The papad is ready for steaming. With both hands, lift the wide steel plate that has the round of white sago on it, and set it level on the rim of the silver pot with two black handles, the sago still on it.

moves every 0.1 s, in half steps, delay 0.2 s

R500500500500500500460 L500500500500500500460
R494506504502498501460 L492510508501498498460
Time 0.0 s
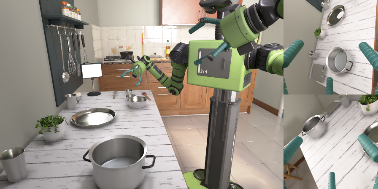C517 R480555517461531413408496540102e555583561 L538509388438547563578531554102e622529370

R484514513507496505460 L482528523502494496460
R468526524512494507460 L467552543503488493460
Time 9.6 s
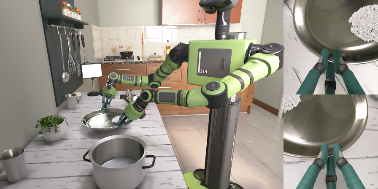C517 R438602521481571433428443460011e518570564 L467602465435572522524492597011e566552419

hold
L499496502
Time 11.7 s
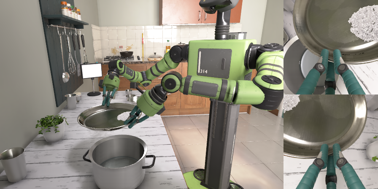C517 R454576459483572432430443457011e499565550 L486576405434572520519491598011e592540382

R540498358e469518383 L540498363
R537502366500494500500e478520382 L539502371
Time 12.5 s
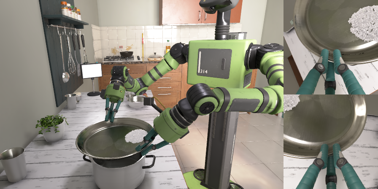C517 R463579422485572432431443456011e493570520 L497579369433572519517490598011e602541377

R503526493 L500526494
R503518499 L499516497
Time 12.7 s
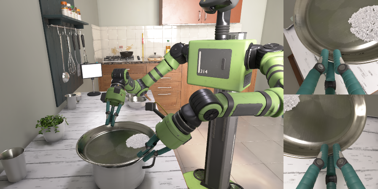C517 R464582420485572432431443456011e493571519 L497582367433572518517491598011e602542377

hold
L500506500499498497500
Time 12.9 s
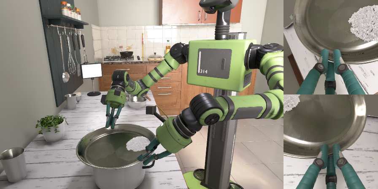C517 R464583420484571431431442456011e494572519 L497583366433572518517492598011e603543377

hold
hold
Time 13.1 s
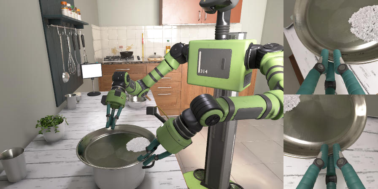C517 R464583420484571431431442456011e494572519 L497584366432572517517492598011e603543377

hold
R502506501501498498519 L499504502500498496518
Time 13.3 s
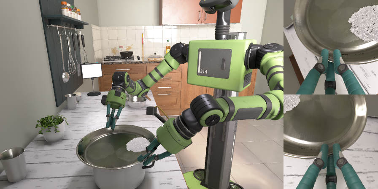C517 R464583420484571431431442456011e494572519 L497584366432571517517492598011e603543377

hold
R500506500
hold
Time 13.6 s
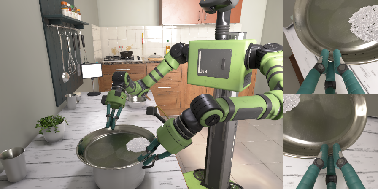C517 R464584420485571431431442456014e494572519 L497584367433572517516492598020e602543377

R498498504 L503498497
R502488512 L512488496
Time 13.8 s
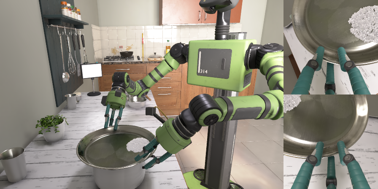C517 R464584420485571431431442455030e494572519 L497584367433573517516492598029e602543378

R504472526 L525472493
R510452548 L544450488
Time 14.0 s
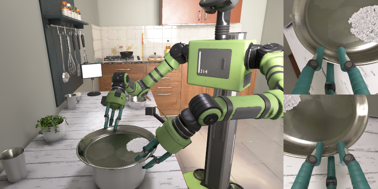C517 R464584420486571431431443455030e494572519 L497584366433573516516492598029e603543377

R516436565502500501540e489480547 L564434488500500500540
R527426581e491476559 L583424493
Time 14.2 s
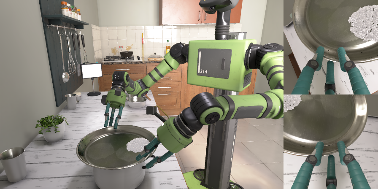C517 R465582422486571431431443455030e493571522 L499582366434573516516492598029e606542376

R535430582500498500540 L589426500502500501540
R535442573500498500524 L578438505502502501540
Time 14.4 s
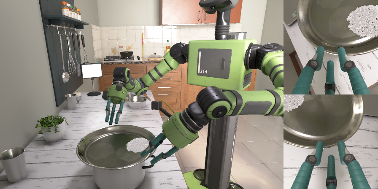C517 R466576427485571431431443455045e493569526 L505576365433573516515492599029e612539373

R526458552 L557454504500502500540
R514476530 L532474502500502500540
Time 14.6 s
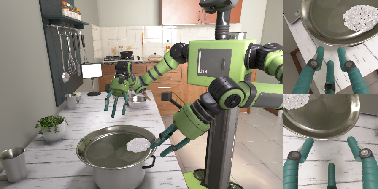C517 R469570434485571431432442455079e492567532 L512570365433573516515492599029e619537371

L513490501500500500540
L504498500500500500524
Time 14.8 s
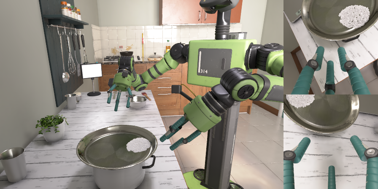C517 R471567439485571431432442455080e492566535 L517566365433572516516492598044e623536371

L500500500
L500500500
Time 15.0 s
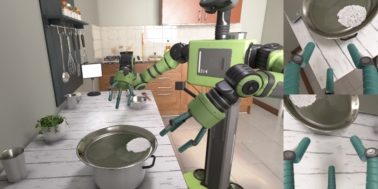C517 R471566439486571431432442455080e492565535 L518566365433572516516492598075e623536371

hold
hold
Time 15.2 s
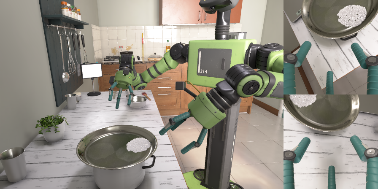C517 R471566439486571431432443455080e492565535 L518566365433572516516492598079e623536371

R500500500
hold
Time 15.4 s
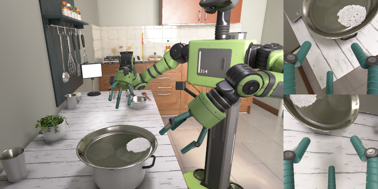C517 R471566439486571431432443455080e492565535 L518566365433572516516492598079e623536371

hold
hold
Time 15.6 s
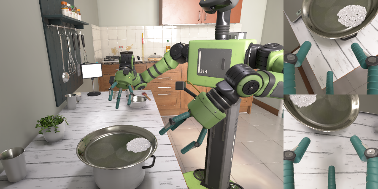C517 R471566439486571431432443455080e492565535 L518566365433572516516492598079e623536371

hold
hold
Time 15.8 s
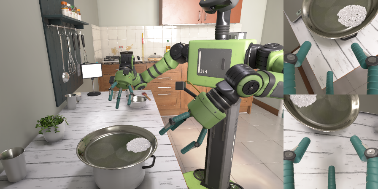C517 R471566439486571431432443455080e492565535 L518566365433572516516492598079e623536371

done
